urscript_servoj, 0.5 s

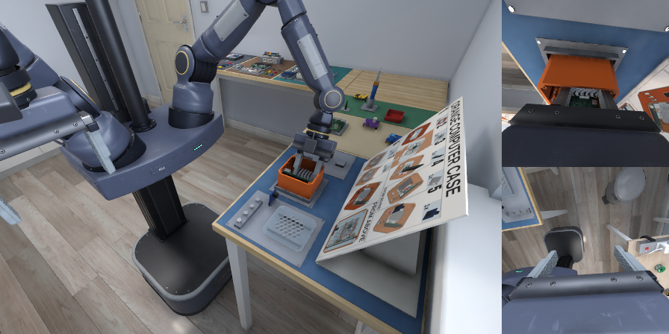R joints 5 1 2 107 -21 72 4, 362 -298 274, 0 0 -100, 0 -100 0, 110. L joints 0 49 -16 93 31 43 60, 510 173 36, 4 -47 -88, 100 8 0, 47. Torso joints 532. Base. Camera 715 -312 484, -50 60 -62, 78 62 -4
servoj([0.0900, 0.0151, 0.0352, 1.8762, -0.3691, 1.2518, 0.0631]) # right
rq_move(0) # right
servoj([-0.0036, 0.8581, -0.2830, 1.6192, 0.5379, 0.7458, 1.0478]) # left
rq_move(147) # left
set_torso([0.532])
set_base([0.000, 0.000, 0.0000])

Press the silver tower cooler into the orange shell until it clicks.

servoj([0.0914, 0.0191, 0.0339, 1.8708, -0.3682, 1.2532, 0.0599]) # right
servoj([-0.0207, 0.8837, -0.2684, 1.6214, 0.5532, 0.7151, 1.0567]) # left
rq_move(170) # left
